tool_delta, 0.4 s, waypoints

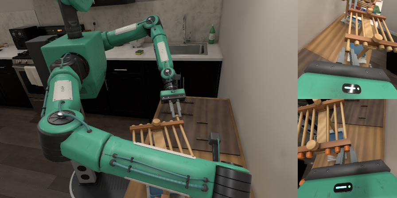R 114 473 356, -7 71 70, 99 0 10, 17. L 86 471 644, 8 54 -84, -100 -1 -9, 17. Base. Camera 1504, -4 51 86, 100 8 0

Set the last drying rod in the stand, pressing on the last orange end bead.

R500500500500500500483 L506499508500500500483 B500500500
